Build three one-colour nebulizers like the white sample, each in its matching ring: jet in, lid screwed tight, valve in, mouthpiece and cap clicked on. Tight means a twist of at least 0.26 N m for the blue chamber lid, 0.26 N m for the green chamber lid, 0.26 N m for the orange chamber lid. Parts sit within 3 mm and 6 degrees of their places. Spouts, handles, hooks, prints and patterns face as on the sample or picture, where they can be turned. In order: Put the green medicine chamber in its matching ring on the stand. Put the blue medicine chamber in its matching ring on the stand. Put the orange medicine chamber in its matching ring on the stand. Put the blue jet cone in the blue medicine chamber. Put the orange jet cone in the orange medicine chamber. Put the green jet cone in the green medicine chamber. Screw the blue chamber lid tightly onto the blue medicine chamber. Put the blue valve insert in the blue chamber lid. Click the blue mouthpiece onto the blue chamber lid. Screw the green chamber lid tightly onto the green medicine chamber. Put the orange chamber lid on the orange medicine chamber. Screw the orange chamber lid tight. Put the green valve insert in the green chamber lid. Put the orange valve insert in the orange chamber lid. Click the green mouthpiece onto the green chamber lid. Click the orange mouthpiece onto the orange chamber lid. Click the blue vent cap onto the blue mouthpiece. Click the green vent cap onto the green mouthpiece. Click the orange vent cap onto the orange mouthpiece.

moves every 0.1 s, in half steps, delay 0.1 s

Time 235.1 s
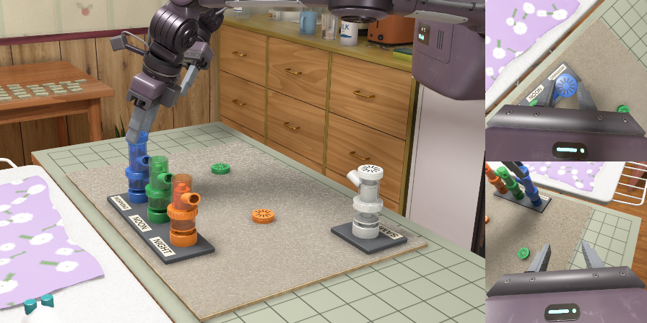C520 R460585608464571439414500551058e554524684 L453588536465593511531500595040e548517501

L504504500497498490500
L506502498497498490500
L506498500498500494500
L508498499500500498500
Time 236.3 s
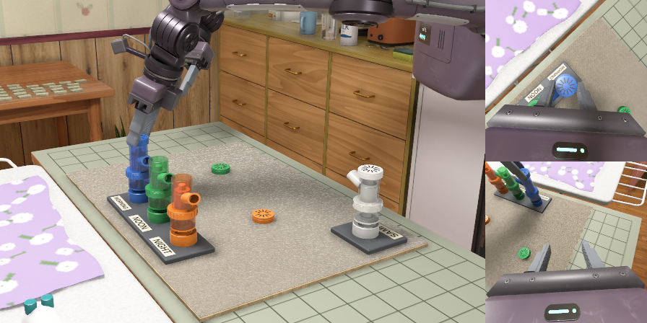C520 R460585608463571439414500551058e554524684 L453589536464593511530500595040e548518501

hold
hold
L504502496
L504498498
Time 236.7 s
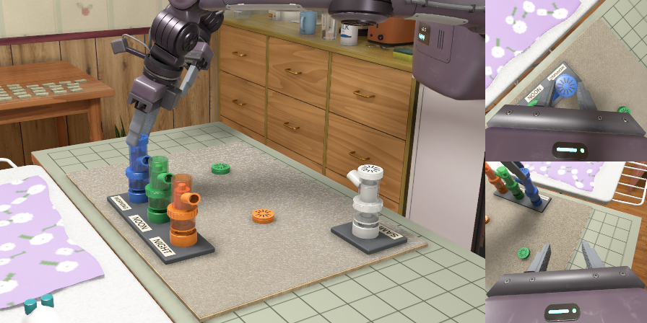C520 R460585608464571439414500551058e554524684 L453589536464593511530500595040e548518501

L504494498
L504490498
L504490498
hold
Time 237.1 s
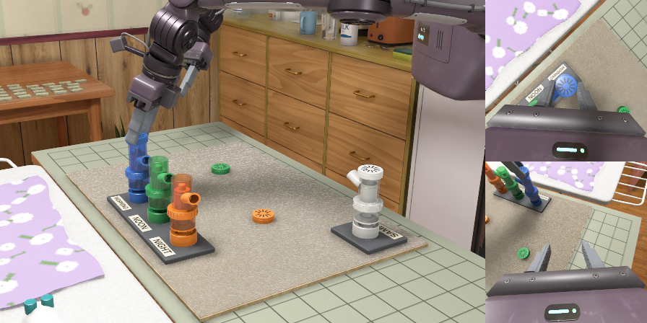C520 R460585608464571439414500551058e554524684 L453588536464593511530500595040e548517501

hold
hold
L504500498500500496500
L504502498501500490500
L506504496501500488500
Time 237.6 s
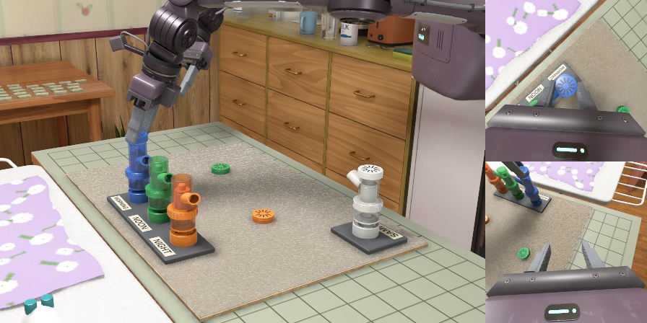C520 R460585608464571439414500551058e554524684 L453588536465593511530500595040e547517503

L506500498501500490500
L506498498500500494500
L508500499
L512506497
